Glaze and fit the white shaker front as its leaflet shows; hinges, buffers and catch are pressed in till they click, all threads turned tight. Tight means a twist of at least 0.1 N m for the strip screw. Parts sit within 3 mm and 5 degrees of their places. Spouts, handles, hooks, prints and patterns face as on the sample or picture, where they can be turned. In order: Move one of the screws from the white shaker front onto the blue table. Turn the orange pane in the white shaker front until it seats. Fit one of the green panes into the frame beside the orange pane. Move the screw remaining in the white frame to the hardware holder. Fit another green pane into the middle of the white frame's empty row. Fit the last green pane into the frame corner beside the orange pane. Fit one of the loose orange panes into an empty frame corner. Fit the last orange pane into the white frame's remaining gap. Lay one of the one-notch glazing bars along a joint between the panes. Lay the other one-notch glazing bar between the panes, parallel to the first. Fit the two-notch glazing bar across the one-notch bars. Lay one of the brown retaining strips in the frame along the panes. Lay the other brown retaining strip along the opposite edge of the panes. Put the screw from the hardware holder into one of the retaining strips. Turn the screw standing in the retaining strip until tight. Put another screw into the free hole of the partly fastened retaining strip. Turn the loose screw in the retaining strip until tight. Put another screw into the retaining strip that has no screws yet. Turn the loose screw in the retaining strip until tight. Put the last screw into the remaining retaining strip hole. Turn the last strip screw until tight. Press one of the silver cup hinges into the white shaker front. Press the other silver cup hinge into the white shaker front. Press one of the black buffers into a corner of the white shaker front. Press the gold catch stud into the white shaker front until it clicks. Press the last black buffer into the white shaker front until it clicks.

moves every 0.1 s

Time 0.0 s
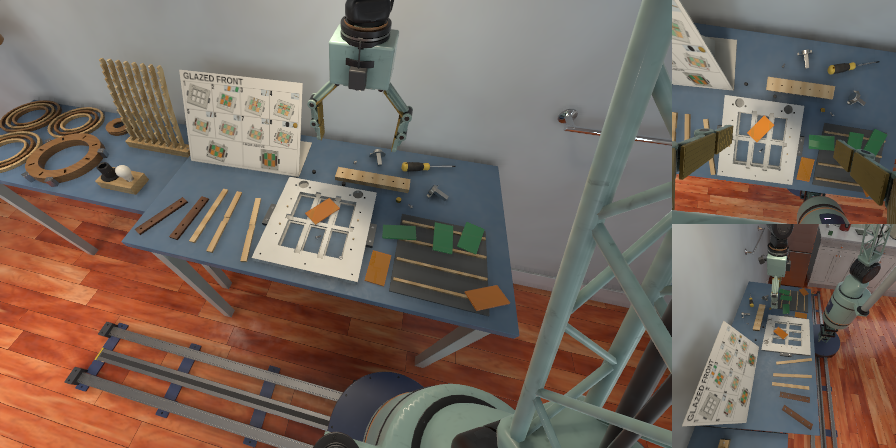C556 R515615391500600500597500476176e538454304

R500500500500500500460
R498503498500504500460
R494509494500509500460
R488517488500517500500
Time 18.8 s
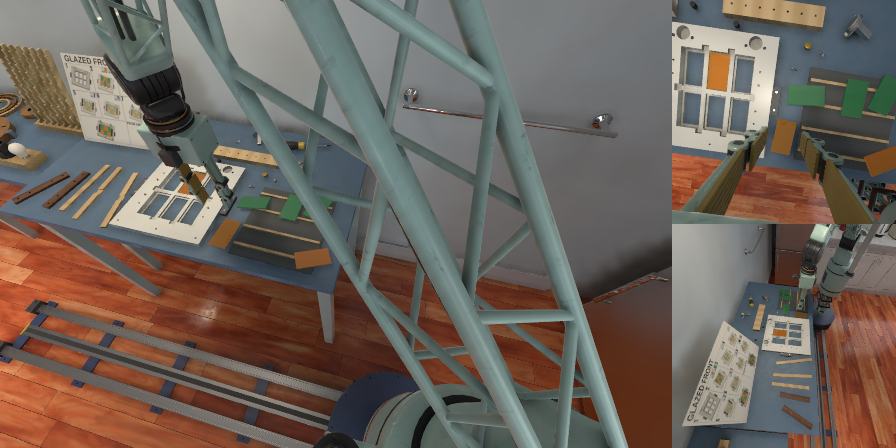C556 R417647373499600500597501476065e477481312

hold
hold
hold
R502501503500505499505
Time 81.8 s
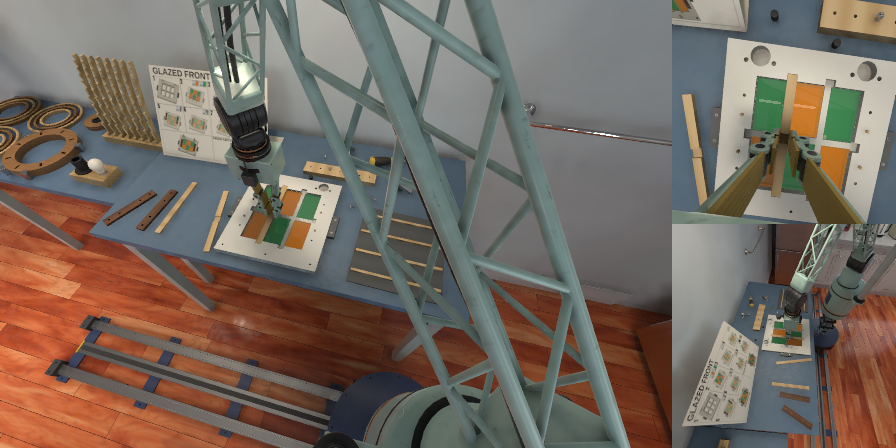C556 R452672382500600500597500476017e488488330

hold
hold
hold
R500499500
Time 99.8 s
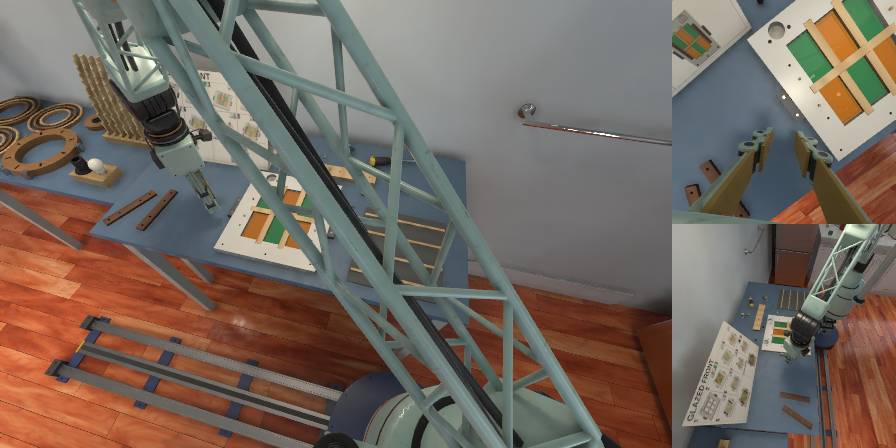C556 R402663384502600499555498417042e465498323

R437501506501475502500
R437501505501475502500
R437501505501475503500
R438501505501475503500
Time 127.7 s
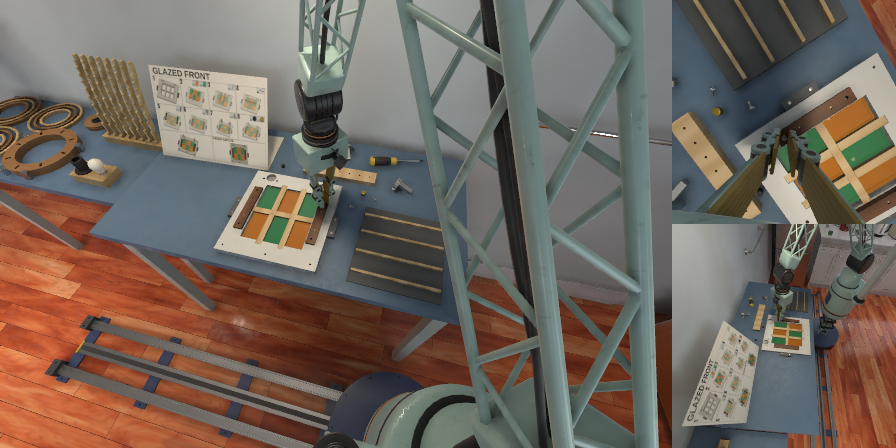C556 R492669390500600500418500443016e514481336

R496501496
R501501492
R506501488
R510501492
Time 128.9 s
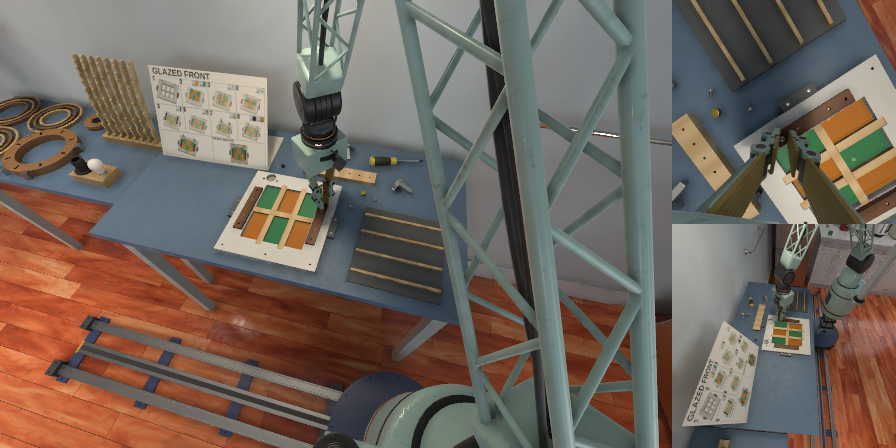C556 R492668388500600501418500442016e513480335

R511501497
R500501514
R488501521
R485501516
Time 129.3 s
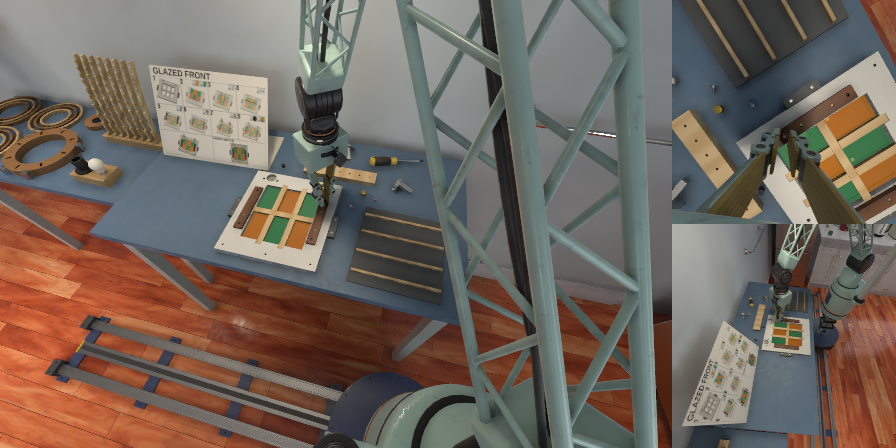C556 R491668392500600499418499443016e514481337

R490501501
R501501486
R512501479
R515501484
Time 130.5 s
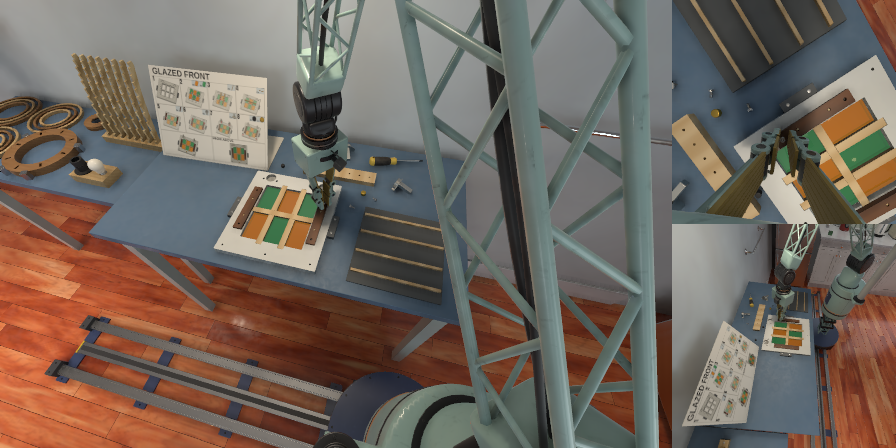C556 R493669387500600501418500442016e513480336

R511501498
R499501514
R488501521
R485502516
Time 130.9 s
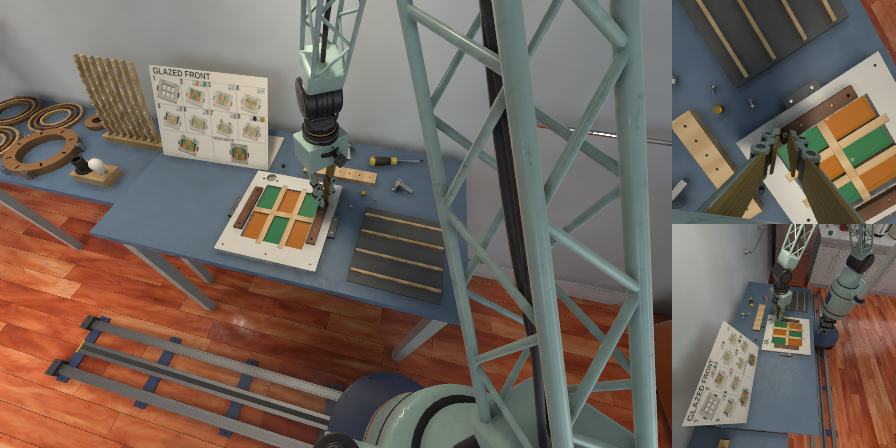C556 R491668392500600499418499443016e514481337

R489501502
R501501486
R512501479
R515501484
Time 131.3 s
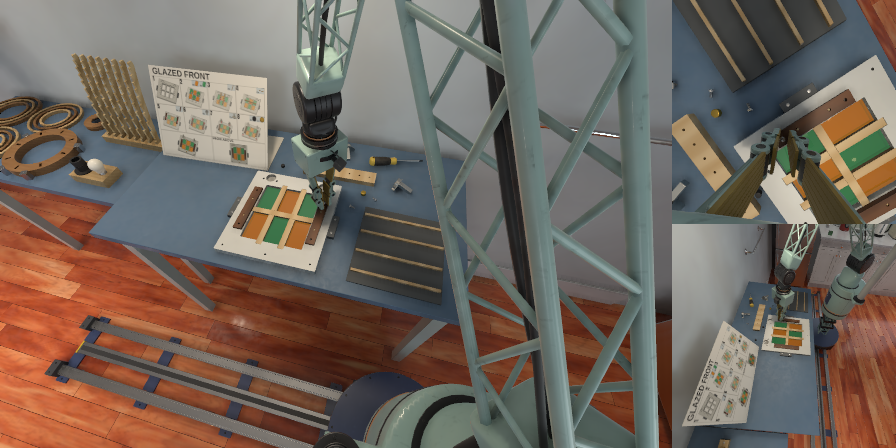C556 R493668387500600501418500442016e513480336

R511501498
R499501514
R488501521
R485501516
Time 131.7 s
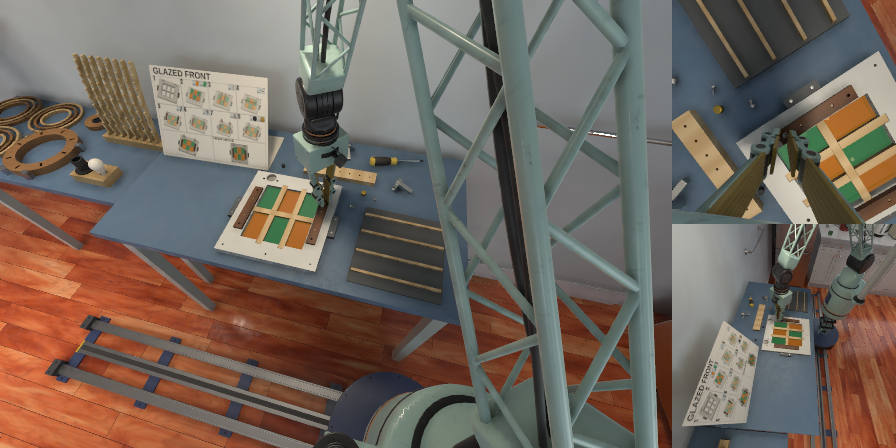C556 R491668392499600500418499442016e514481337

R489501502
R501501486
R512501479
R516501483
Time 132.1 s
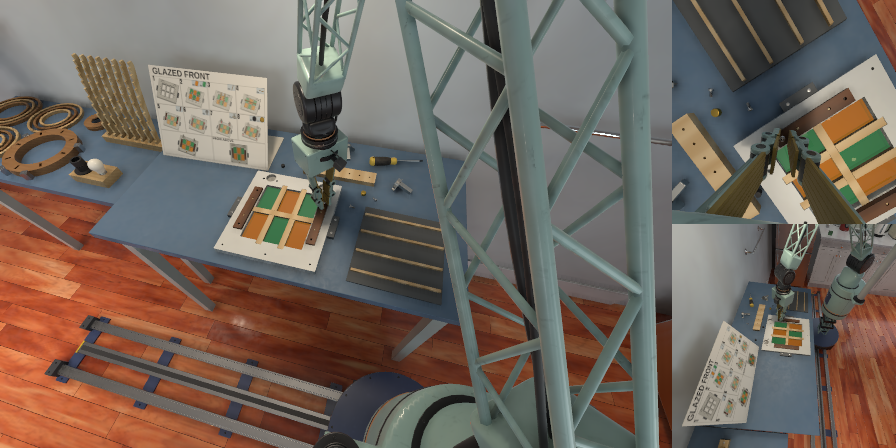C556 R493668387500600501418500442016e514480335

R511501497
R499501514
R488501521
R485501516
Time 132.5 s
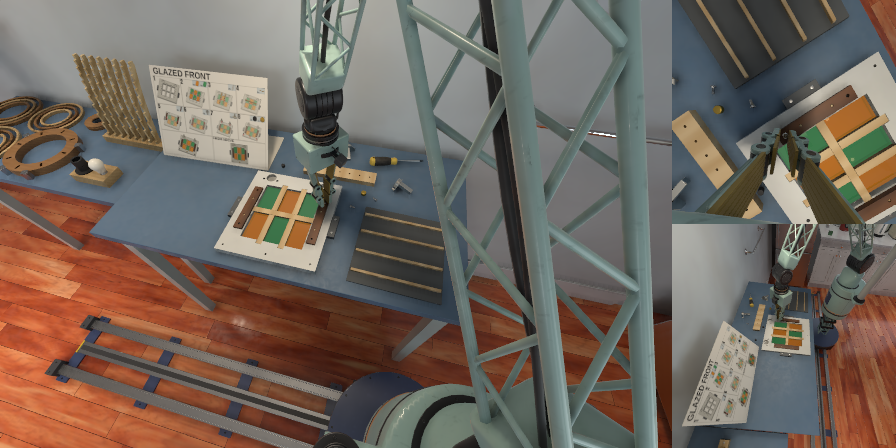C556 R491668392500600499418499443016e514481337

R489501502
R501501486
R512501479
R515501484
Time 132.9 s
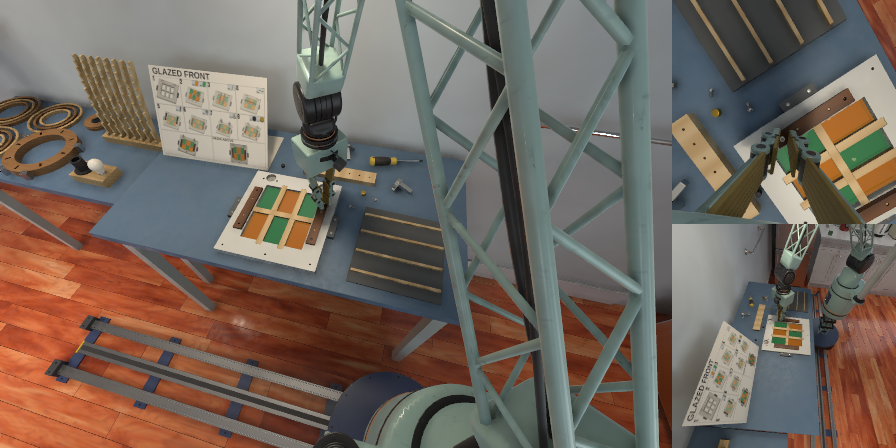C556 R493668387500600500418500442016e513480336

R512501496
R503501509
R496501512
R493501509
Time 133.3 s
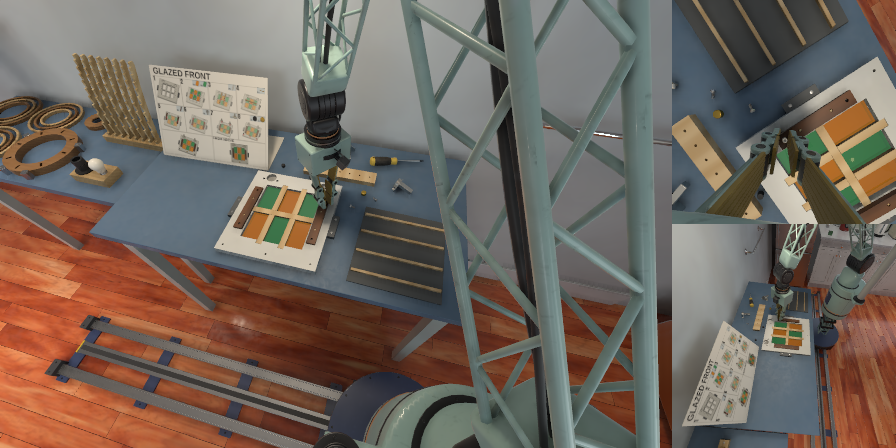C556 R493668389500600499418499442016e515481336

R495501503
R496501501
R498501500
hold
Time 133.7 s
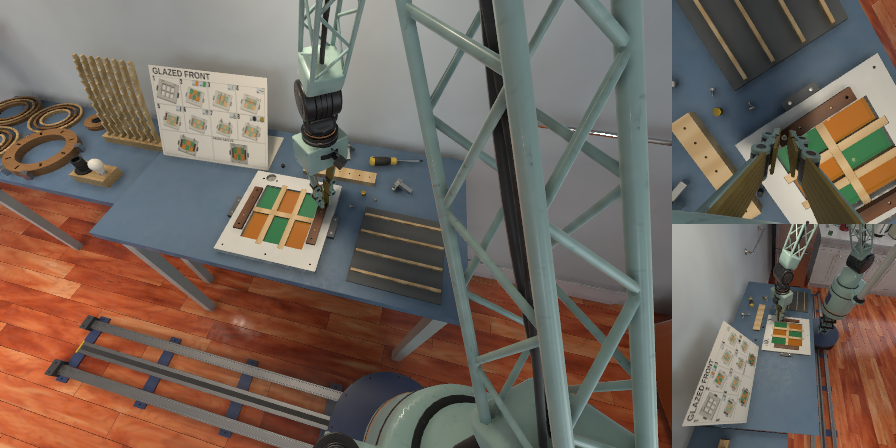C556 R492669390500600500418500442015e514481336

hold
R500492500500500500508
R501484500500499500500
R510480501500491500500
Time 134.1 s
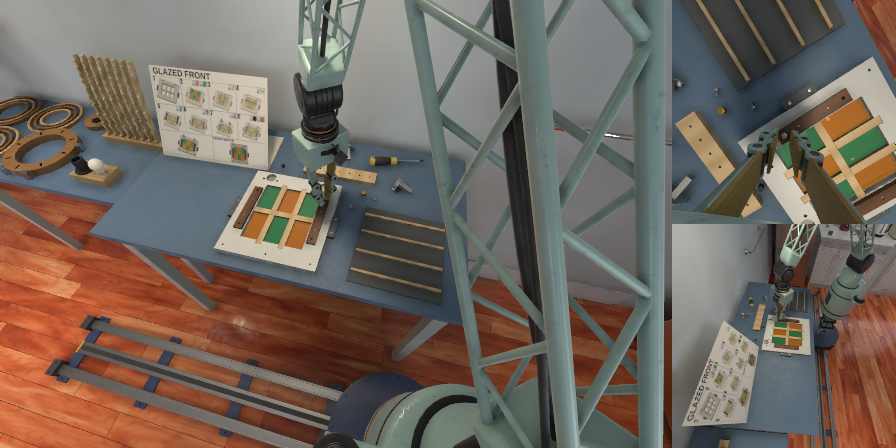C556 R493664390500600501420500441023e515479334

R520484503499482499500
R530491504498474499500
R534498504498470498500
R532505504499472498500
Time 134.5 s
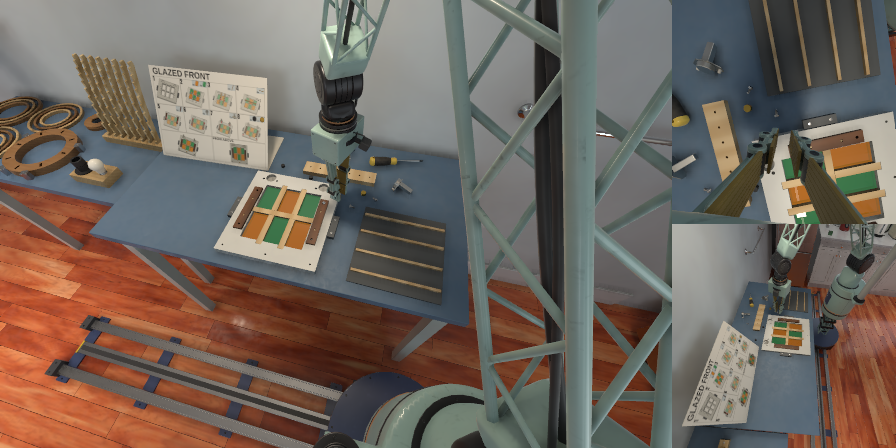C556 R506661391501600499449500414023e522476333

R526509503500477498500
R515513502500487498500
R505516501
R500511500
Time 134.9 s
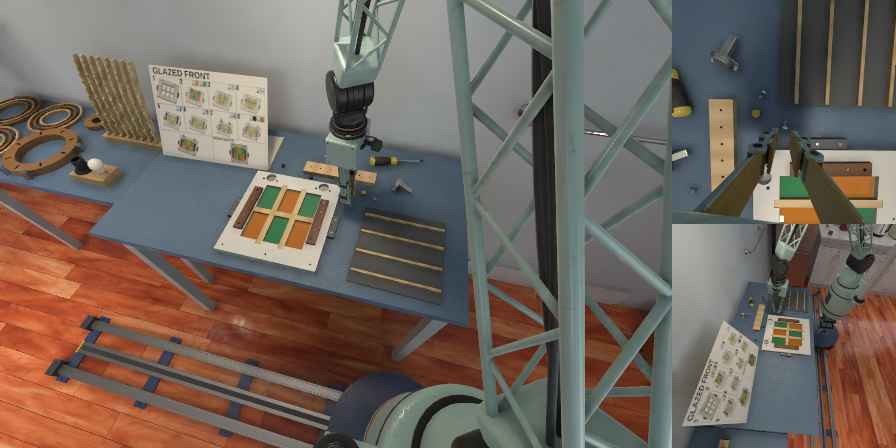C556 R511667392503600499464500407023e526478337

R500503499500500499500
hold
hold
R500509500
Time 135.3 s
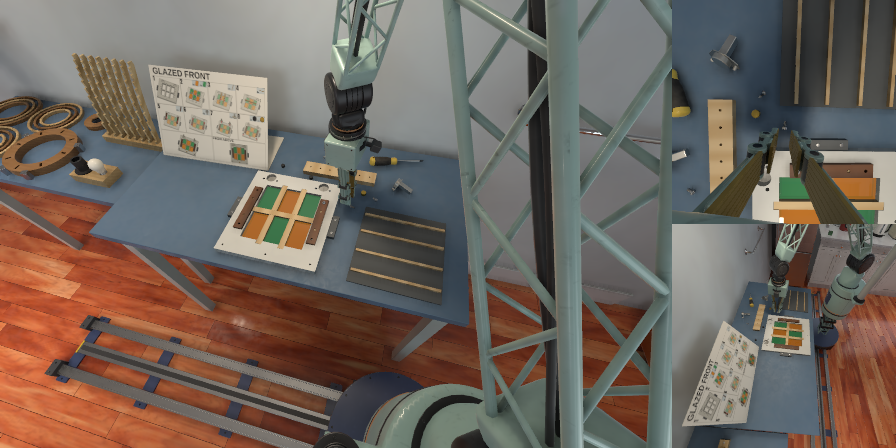C556 R511667392503600499464500407023e525479338

R500516501500501500500
R500518501
R500514500
R500511500
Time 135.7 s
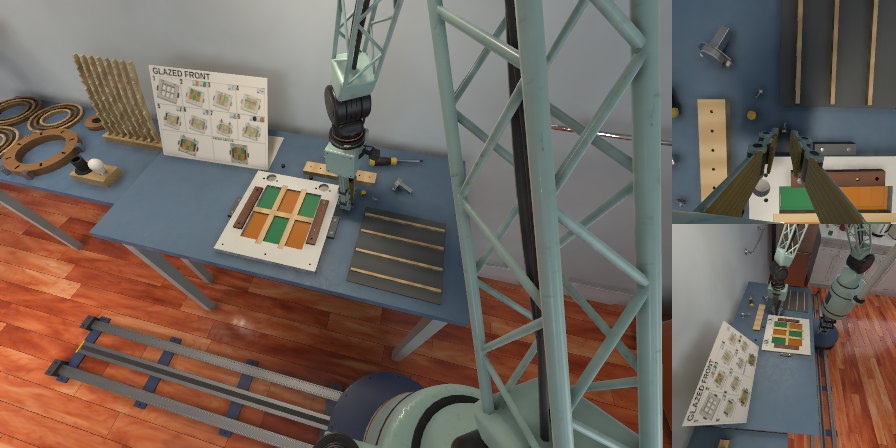C556 R511674392503600498463500407023e523484342

R500508501
R500503500
hold
hold
R500501500500500500490
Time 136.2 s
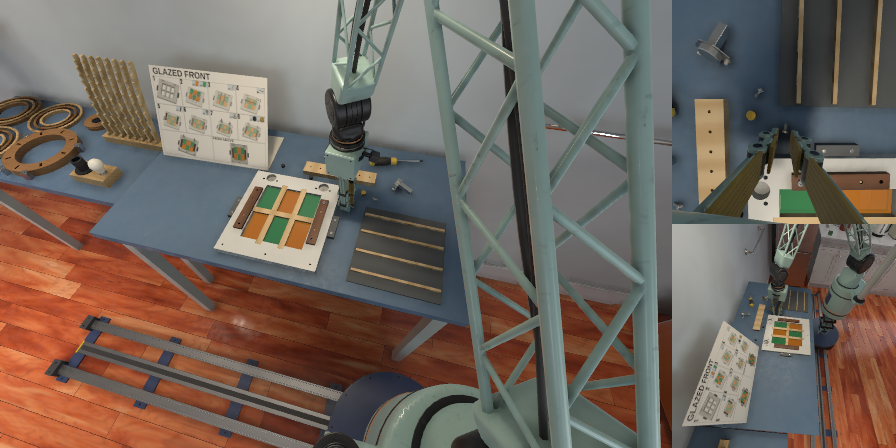C556 R511675392503600499463500407023e523485344

R500501500500500500490
R500501500500500500490
R500501500500500500487
hold
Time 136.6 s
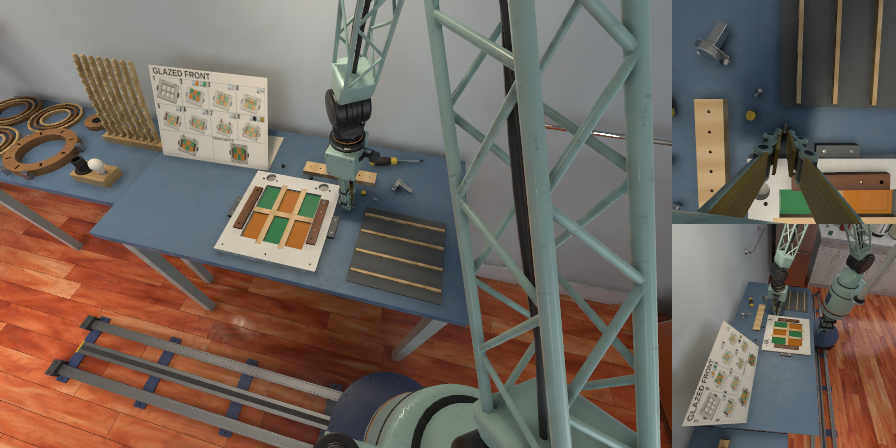C556 R511675392503600499463500407010e523485344

hold
hold
hold
R500495500
R500485500
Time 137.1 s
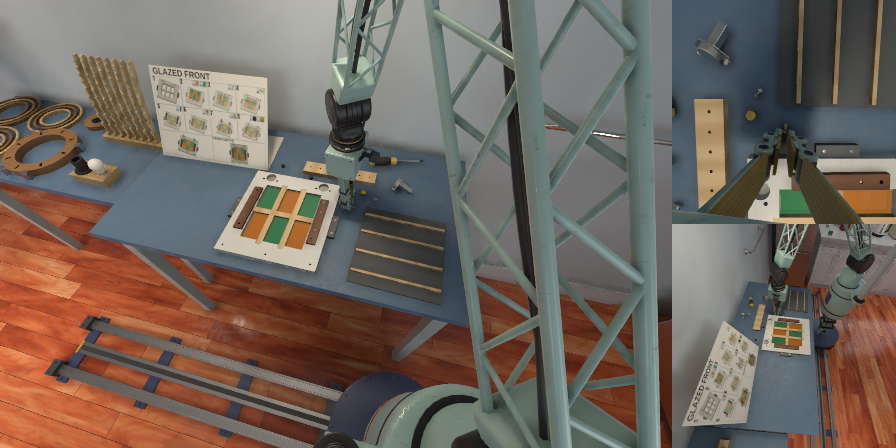C556 R511675392503600499463500407009e523484343

R499473498501497501500
R496464496501491504500
R494468494501486506500
R494481493501484508500
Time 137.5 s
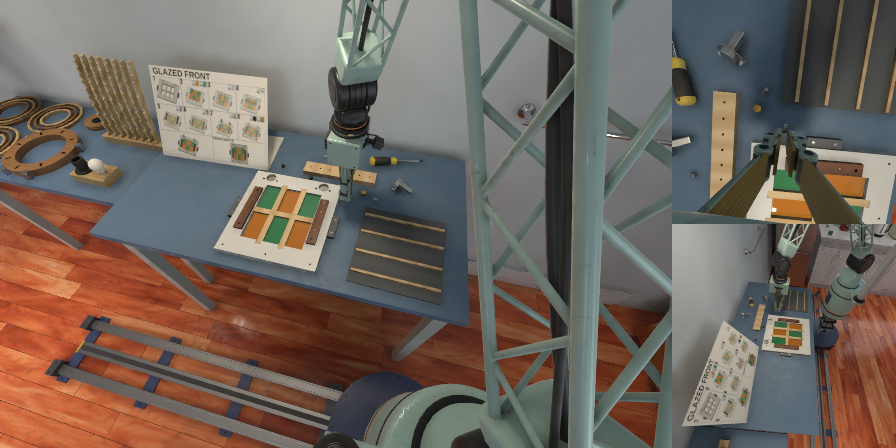C556 R510663391500600501471501404009e527475333

R494495493500483509500
R494499494500483509500
R493500493500483509500
R493500493499483509500
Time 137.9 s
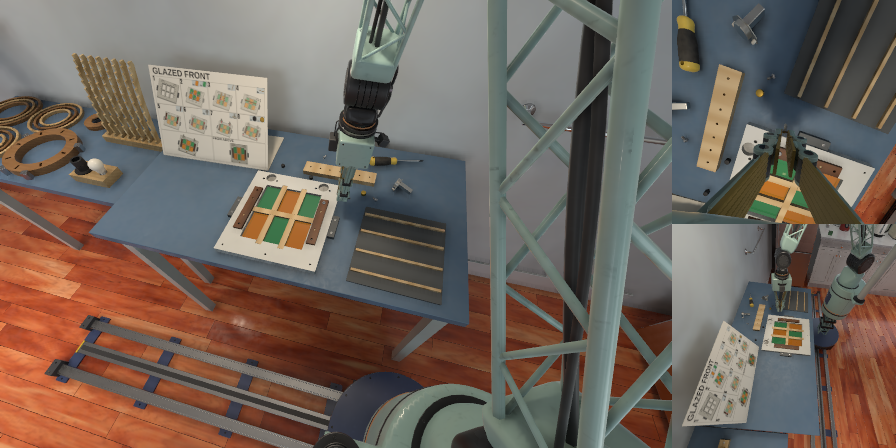C556 R507660388486599501500501400009e532473332

R493501492498482509500
R492501492498480510500
R490500490497476512500
R489499488495472514500
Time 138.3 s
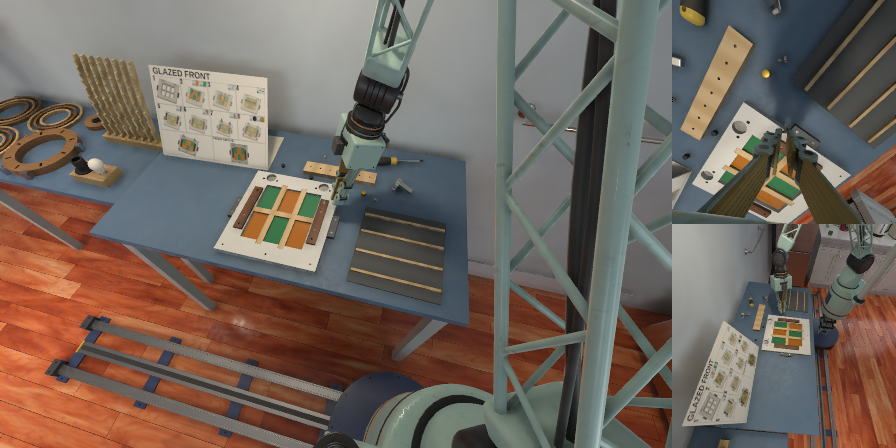C556 R504660384476597494526500403009e536475336

R488501487492469515500
R488501486490468514500
R487501485489467513500
R487501485487467512500
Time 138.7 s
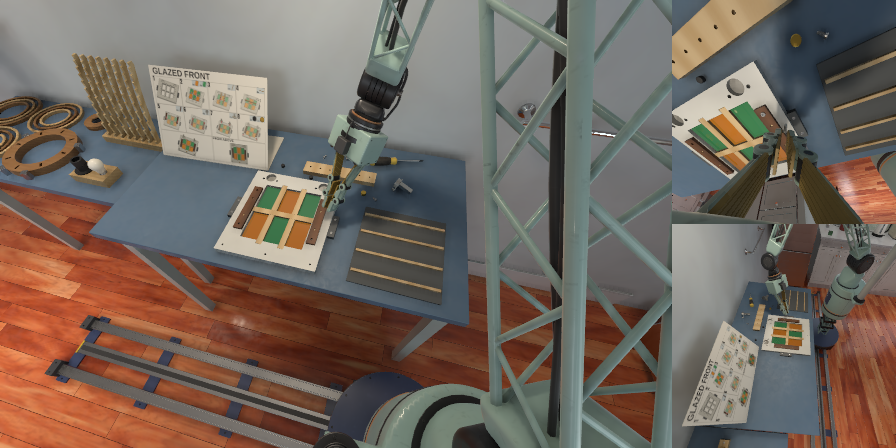C556 R498660378466588466571501430009e537484346

R488501485486467510500
R489501485485468508500
R488501484484467505500
R488501485483467503500
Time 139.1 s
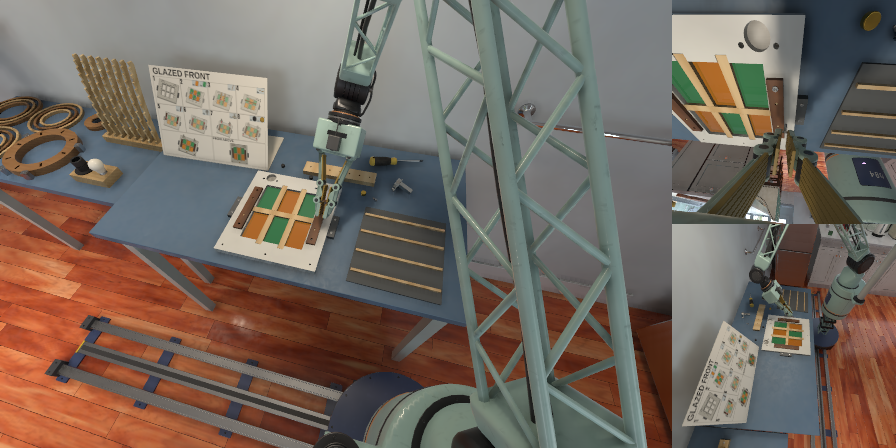C556 R493659372477576439594501465009e525501358

R488501485483467501500
R489501485483467500500
R489501485483466497500
R489501485484466495500
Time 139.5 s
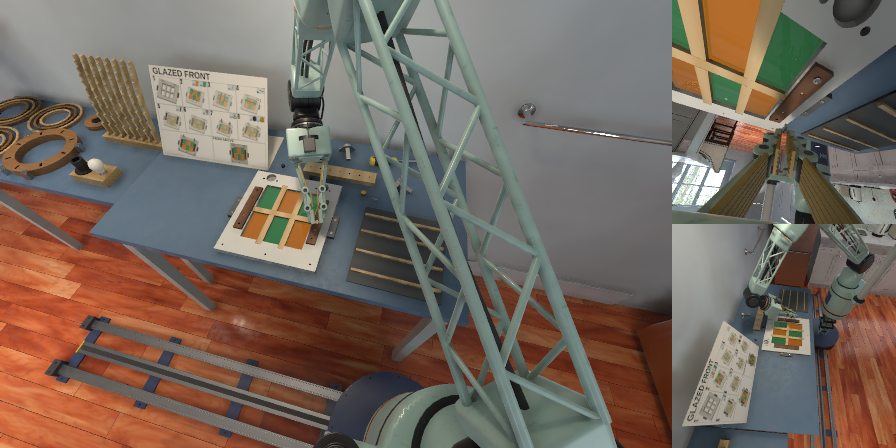C556 R487659365515557419598501519009e502520364

R489501486484466493500
R490501487486467491500
R490502488488470490500
R492505490491476492500
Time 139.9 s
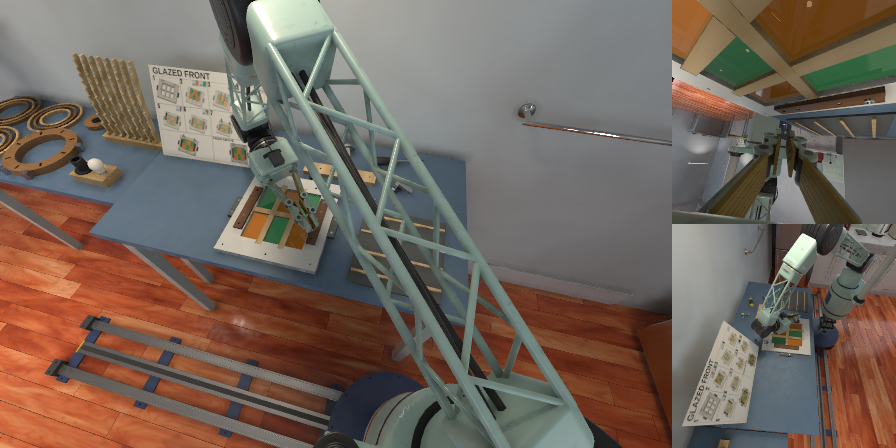C556 R483659359557537427579501561009e475536359

R496510495495484494500
R499515498498493497500
R500515499
R500509500500500500500
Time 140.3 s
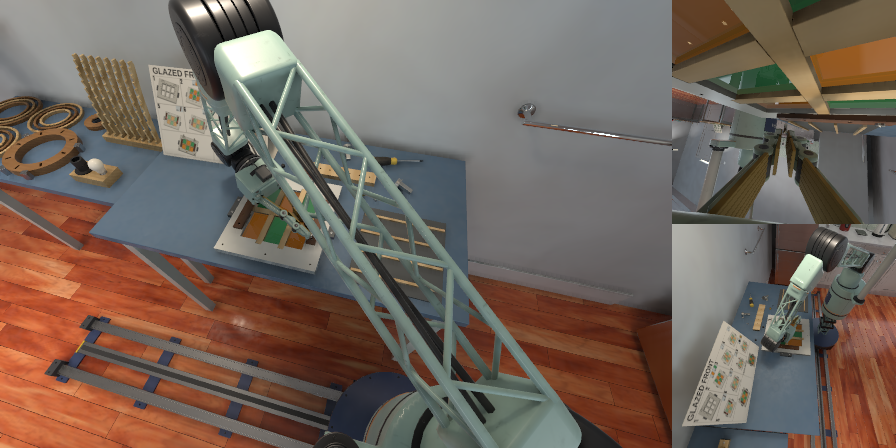C556 R481665358569530434569500572009e465545356

hold
hold
hold
hold
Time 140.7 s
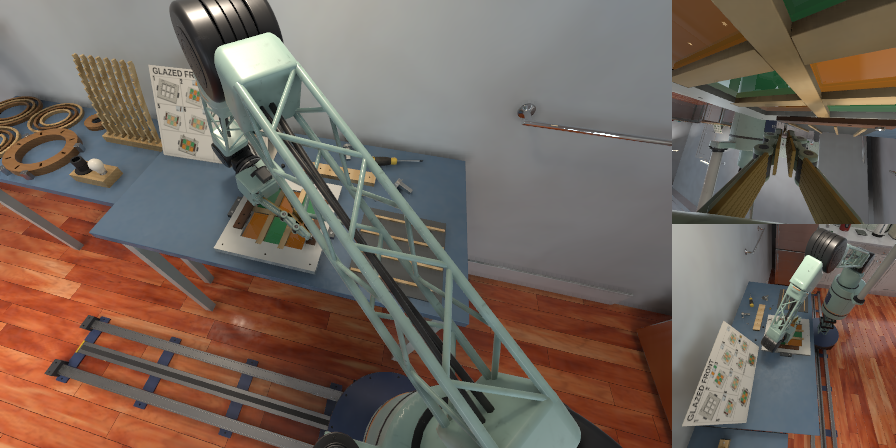C556 R481665358569530434569500572009e465545356

R501502500
R501504499
R500505499
R499505500
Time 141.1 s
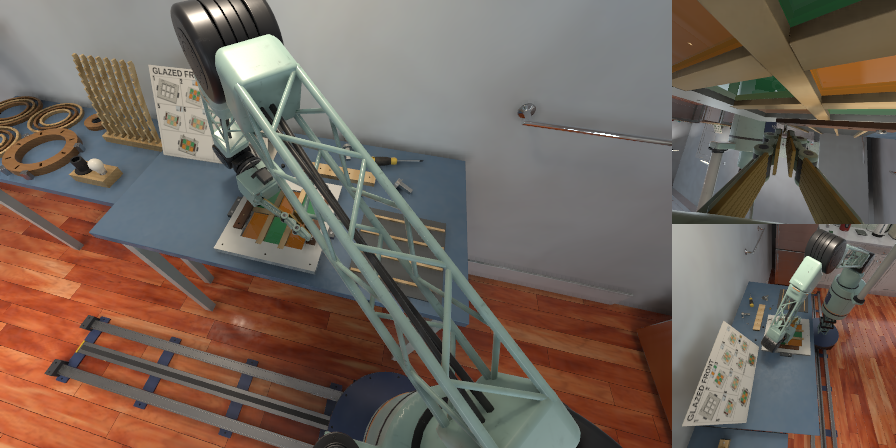C556 R482666358569530434569500572009e465546356

R500505500
R500505500
hold
hold
